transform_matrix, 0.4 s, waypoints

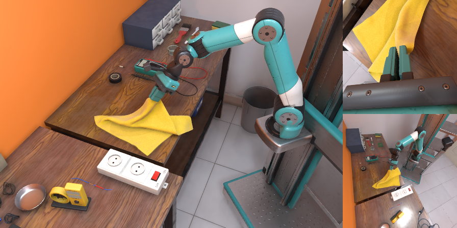R 692 -324 876, 63 5 -78, 8 -100 0, 4. Camera 950 509 1632, -26 -67 -70, -93 37 -1
matrix: 0.772 0.082 0.630 0.692 0.066 -0.997 0.050 -0.324 0.632 0.003 -0.775 0.876; gripper: 0.004

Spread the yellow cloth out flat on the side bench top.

matrix: 0.760 0.165 0.629 0.673 0.126 -0.986 0.106 -0.406 0.637 -0.002 -0.770 0.853; gripper: 0.000
